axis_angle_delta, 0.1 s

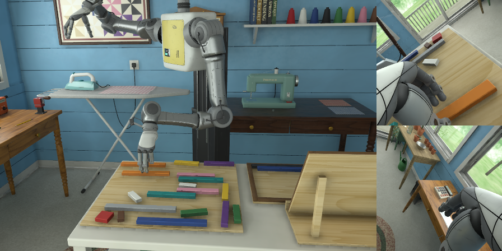R 496 -331 547, 0 0 -100, 100 0 0, 104, tips 9 -10 133, 25 112 135, 7 113 135, -11 113 131. L 469 341 44, 0 0 -100, -59 -81 0, 28, tips 15 -28 134, 25 -73 135, 7 -73 135, -11 -44 71. Base. Camera 947 1423 604, -51 -80 -31, -84 54 -2

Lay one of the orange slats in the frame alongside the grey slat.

right position: 0.0 0.0 0.0
left position: -0.1 0.0 -0.5; gripper: 2.8; thumb: 0.0 0.0 0.0; index: 0.1 0.1 0.0; middle: 0.0 0.0 0.0; ring: 0.0 0.0 0.0
base: 0.0 0.0 0.0
